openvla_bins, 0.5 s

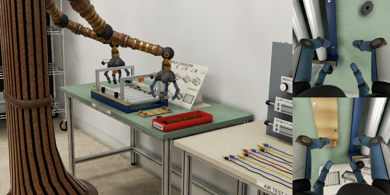R 114 -9 2822, -7 94 34, 20 -32 92, 100, tips 0 -59 179, 59 0 179, -4 60 179, -59 0 179. L -215 -124 3276, 7 99 15, -98 4 21, 105, tips 0 60 179, 59 0 179, 7 -65 179, -60 0 179. Base. Camera 1568, 0 -97 -24

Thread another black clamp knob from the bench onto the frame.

107 124 147 128 128 128 130 128 128 128 128 128 128 131 130 128 128 128 128 148 123 150 128 128 128 130 128 128 128 128 128 128 124 127 128 128 128 128 128 128 128
